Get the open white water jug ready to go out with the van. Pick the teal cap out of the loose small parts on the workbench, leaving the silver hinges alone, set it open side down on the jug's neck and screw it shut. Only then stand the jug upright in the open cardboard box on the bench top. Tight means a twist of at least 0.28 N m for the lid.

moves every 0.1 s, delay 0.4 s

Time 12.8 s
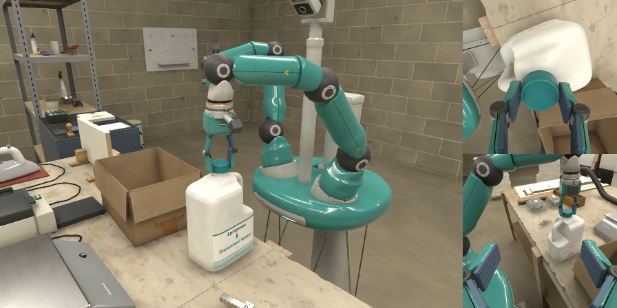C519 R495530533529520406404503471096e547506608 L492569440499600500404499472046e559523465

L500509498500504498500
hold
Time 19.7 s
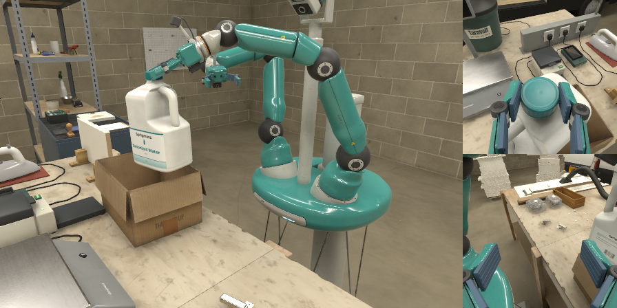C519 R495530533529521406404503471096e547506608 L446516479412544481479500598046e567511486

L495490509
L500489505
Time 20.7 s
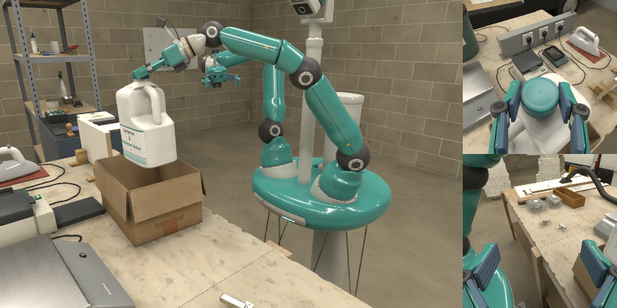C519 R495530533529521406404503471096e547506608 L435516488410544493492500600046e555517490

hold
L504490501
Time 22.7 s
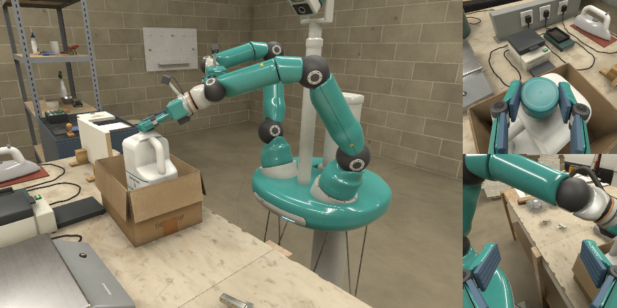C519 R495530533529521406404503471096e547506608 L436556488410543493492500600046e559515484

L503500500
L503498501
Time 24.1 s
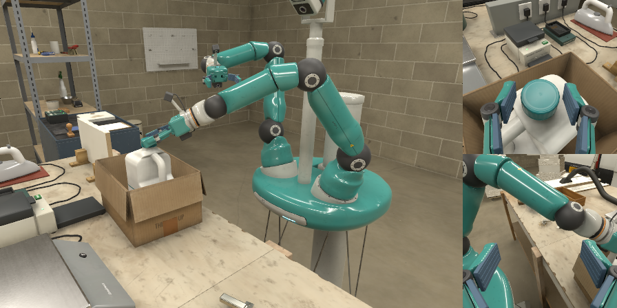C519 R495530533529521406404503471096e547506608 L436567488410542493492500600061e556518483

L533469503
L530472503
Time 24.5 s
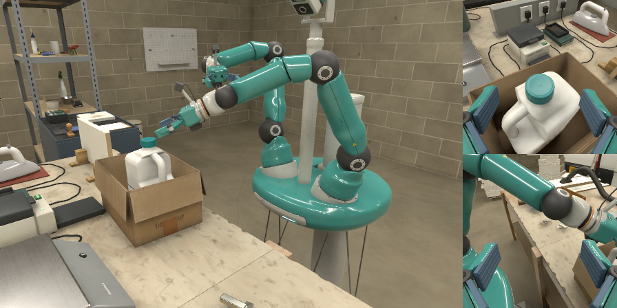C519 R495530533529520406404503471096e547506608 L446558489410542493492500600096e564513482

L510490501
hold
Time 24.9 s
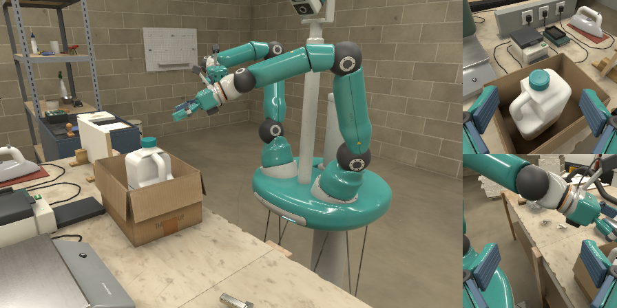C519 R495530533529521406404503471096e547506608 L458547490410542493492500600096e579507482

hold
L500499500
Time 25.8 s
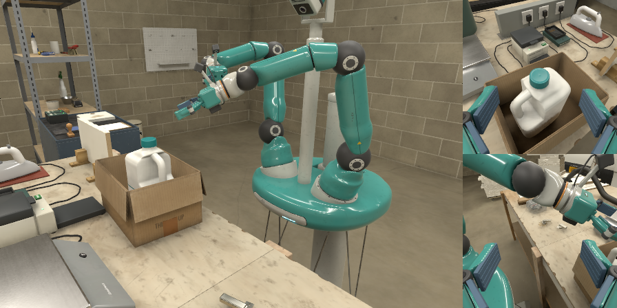C519 R495530533529521406404503471096e547506608 L459546490410542493492500600096e581506482

hold
hold
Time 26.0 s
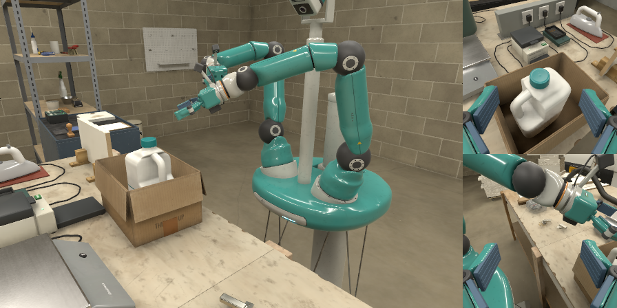C519 R495530533529521406404503471096e547506608 L459546490410542493492500600096e581506482

hold
hold
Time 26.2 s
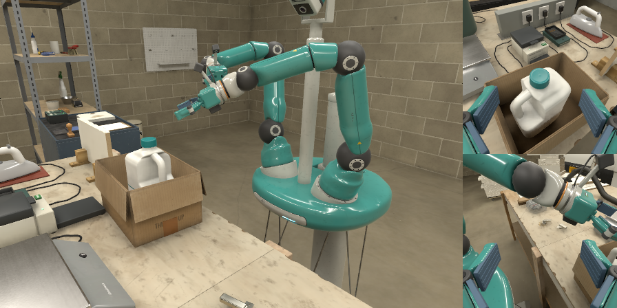C519 R495530533529521406404503471096e547506608 L459546490410542493492500600096e581506482

hold
hold
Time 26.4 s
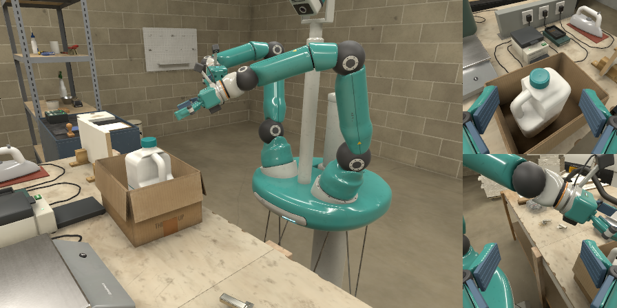C519 R495530533529521406404503471096e547506608 L459546490410542493492500600096e581506482

hold
hold
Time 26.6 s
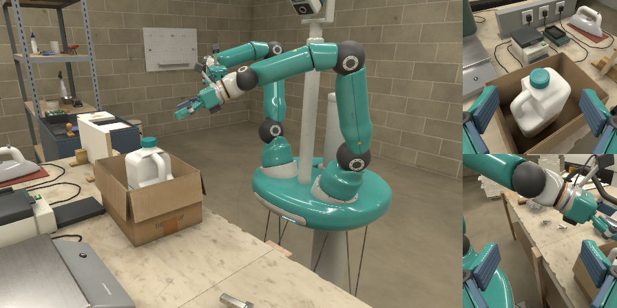C519 R495530533529521406404503471096e547506608 L459546490410542493492500600096e581506482

done
